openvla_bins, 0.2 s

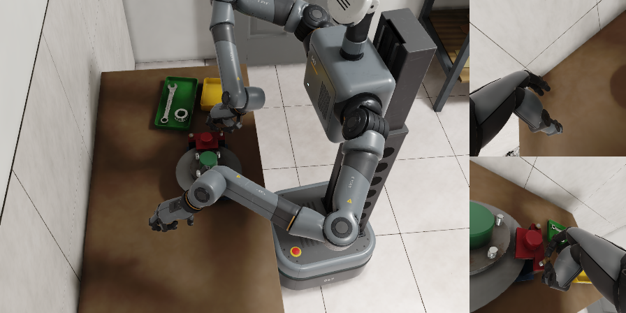R -49 -91 1722, 0 60 80, -89 -36 27, 3, tips 16 31 106, 25 57 110, 6 45 64, -14 43 57. L -175 192 1435, 0 60 80, 100 -7 6, 75, tips 17 -1 124, 28 -92 125, 6 -93 125, -13 -40 67. Base. Camera 1426, 1 -60 -80

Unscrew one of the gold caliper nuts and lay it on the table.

128 128 128 128 128 128 0 128 128 128 128 128 128 128 128 128 128 128 128 128 128 128 128 128 128 200 128 128 128 128 128 128 128 128 128 128 128 128 128 128 128
